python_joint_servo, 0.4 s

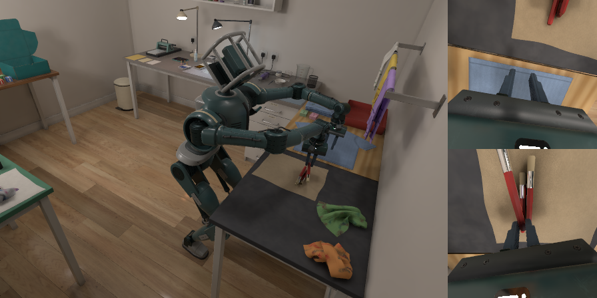R joints 98 -8 -98 65 -79 85 149, 469 108 833, 1 0 -100, -98 -21 -1, 15. L joints 95 53 -91 84 102 -88 -60, 517 291 856, 0 -18 -98, -100 1 0, 30. Torso joints 250. Base. Camera 576 -1010 1592, -39 73 -57, 86 50 6
right.servo_j([1.707, -0.133, -1.715, 1.126, -1.386, 1.484, 2.597])
right.gripper.move(0.015)
left.servo_j([1.654, 0.933, -1.582, 1.470, 1.774, -1.536, -1.043])
left.gripper.move(0.030)
torso.move(0.250)
base.move(0.000, 0.000, 0.000)

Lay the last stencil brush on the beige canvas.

right.servo_j([1.656, -0.303, -1.742, 0.908, -1.391, 1.462, 2.746])
right.gripper.move(0.000)
left.servo_j([1.644, 0.935, -1.575, 1.454, 1.789, -1.528, -1.062])
